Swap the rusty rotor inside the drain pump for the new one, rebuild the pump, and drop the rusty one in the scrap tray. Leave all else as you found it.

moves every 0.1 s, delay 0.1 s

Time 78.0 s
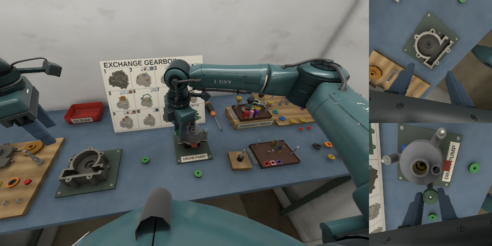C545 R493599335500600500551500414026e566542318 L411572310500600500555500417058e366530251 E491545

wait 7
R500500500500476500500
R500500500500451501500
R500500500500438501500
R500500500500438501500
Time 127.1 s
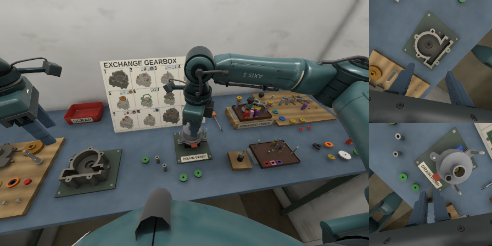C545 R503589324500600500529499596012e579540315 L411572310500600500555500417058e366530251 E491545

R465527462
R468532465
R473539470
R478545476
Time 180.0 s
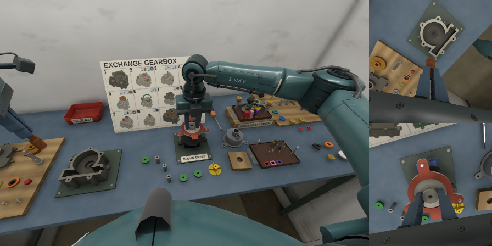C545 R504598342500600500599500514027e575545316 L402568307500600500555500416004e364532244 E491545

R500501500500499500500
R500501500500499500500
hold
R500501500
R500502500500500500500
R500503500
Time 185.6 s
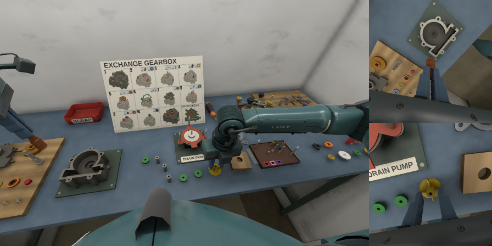C545 R524619313500600500599500515027e599555302 L402568307500600500555500416004e364532244 E491545

R500507500
hold
R500500500
hold
R501500500500500500473
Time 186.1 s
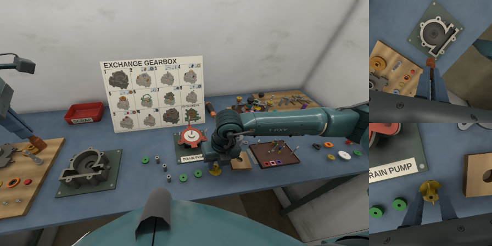C545 R524621314500600500599500515027e598556302 L402568307500600500555500416004e364532244 E491545

hold
hold
hold
hold
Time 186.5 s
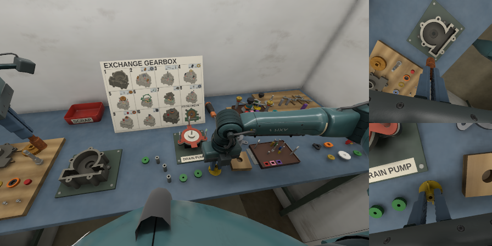C545 R524621314500600500599500515015e598556302 L402568307500600500555500416004e364532244 E491545

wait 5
R500497500
R500493500
R498482502
R496472506
R489463515
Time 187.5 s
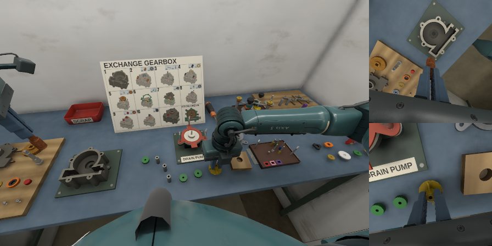C545 R524618314500600500599500515015e598555302 L402568307500600500555500416004e364532244 E491545

R483460524
R476463533
R472470539e468484520
R469478542e462487520
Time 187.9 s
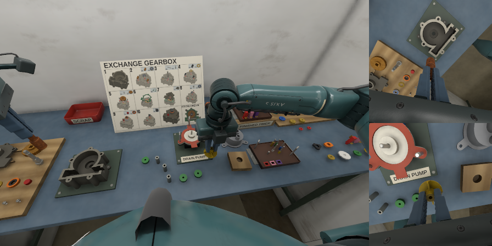C545 R518602323500600500599500515015e592549308 L402568307500600500555500416004e364532244 E491545

R470485542e463489517
R475496534e469497512
R483505524
R492507512
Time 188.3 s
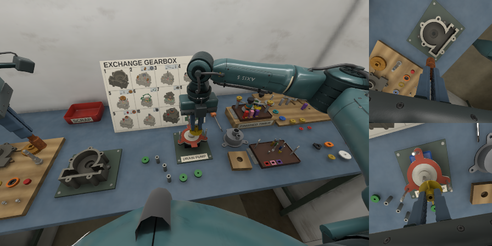C545 R506595339500600499599500515015e577544315 L402568307500600500555500416004e364532244 E491545

R498504504
hold
hold
R500502500
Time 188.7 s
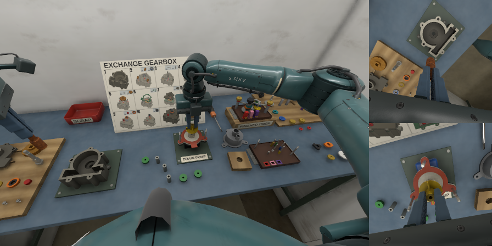C545 R504597342500600500599500515015e575545316 L402568307500600500555500416004e364532244 E491545

R500504501
R500505501
R500505500
R500504500
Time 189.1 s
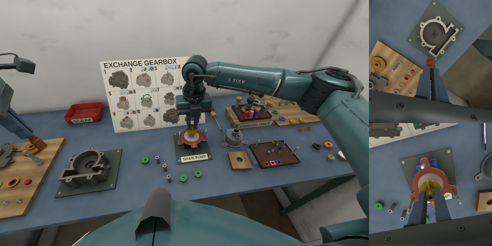C545 R504599343500600500599500515015e575546316 L402568307500600500555500416004e364532244 E491545

R500504500
R500504500
hold
hold
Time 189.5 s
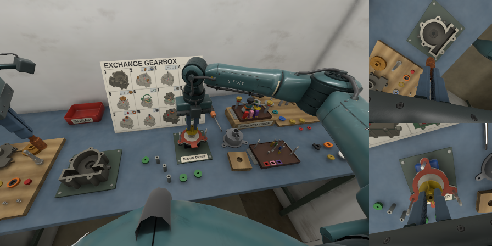C545 R504600343500600500599500515015e574546316 L402568307500600500555500416004e364532244 E491545

hold
R500506500
R500510500
R500514500
R501515500
R501517500
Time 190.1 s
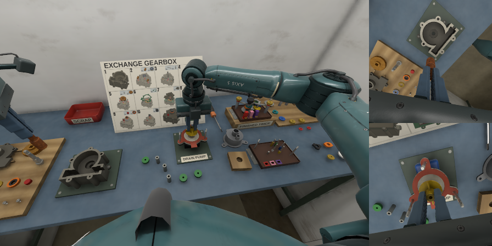C545 R504601343500600500599500515015e574547316 L402568307500600500555500416004e364532245 E491545

R501519500
R501519500
R501518500
R501518500
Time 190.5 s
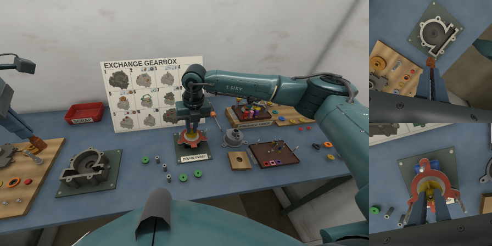C545 R504605343500600500599500515015e574549316 L402568307500600500555500416004e364532245 E491545

R501517500
R501512500
R501508500
R501503500
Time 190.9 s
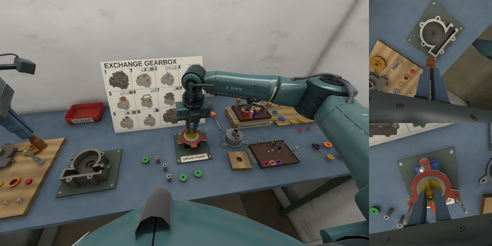C545 R504605343500600501599500515015e574549316 L402569307500600500555500416004e364532245 E491545

R501500500
R501499500
hold
hold
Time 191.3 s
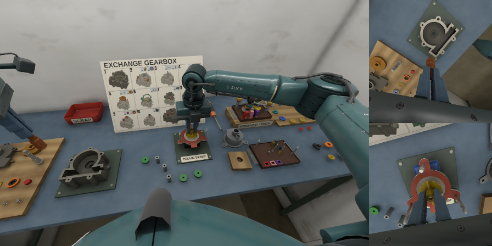C545 R504605343500600500599500515015e574549316 L402568307500600500555500416004e364532244 E491545

hold
R500500500500500500523
hold
hold
hold
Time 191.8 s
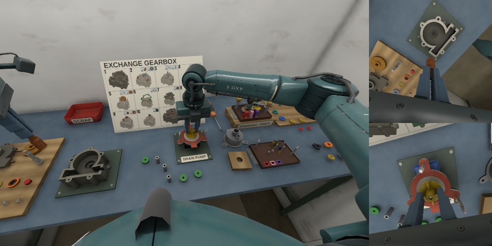C545 R504605343500600500599500515030e575549316 L402568307500600500555500416004e364532244 E491545

hold
hold
R500496500
R500490500
R507485501
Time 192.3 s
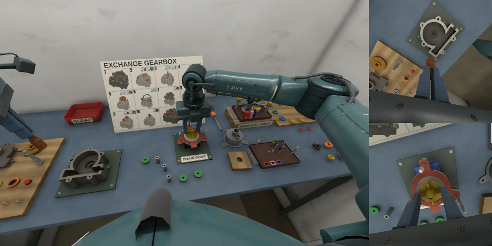C545 R504604343500600500599500515038e574549316 L402568307500600500555500416004e364532244 E491545

R520484502
R536488504
R548495506
R555501507
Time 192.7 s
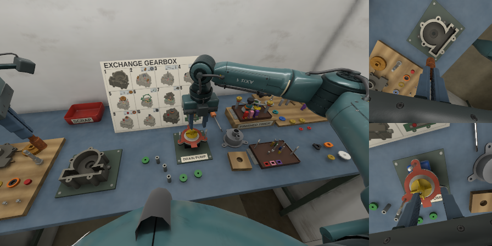C545 R511598343500600500599500515038e581546314 L402568307500600500555500416004e364532244 E491545

R556505506
R555508506
R554511506
R547514506
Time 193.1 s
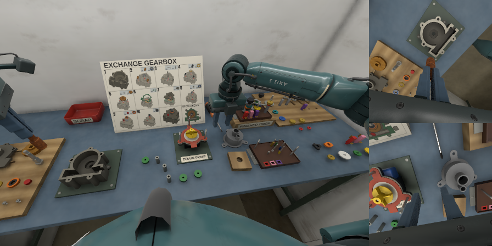C545 R534600346499600500599501515038e598546304 L402568307500600500555500416004e364532244 E491545

R534518504
R519515502
R507508501
hold
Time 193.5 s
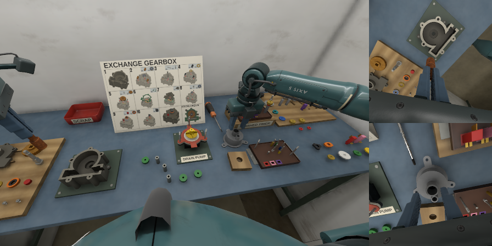C545 R549606348500600500599500515038e606548297 L402568307500600500555500416004e364532244 E491545

hold
hold
hold
R500508500
R500516500
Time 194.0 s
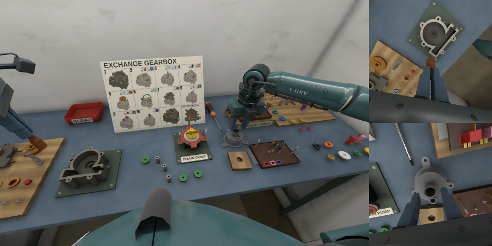C545 R550607348500600500599500515038e606548297 L402568307500600500555500416004e364532244 E491545

R500520499500501500500e499502501
R500517500e499501501
R500509500e499504500
R500503500e499503500
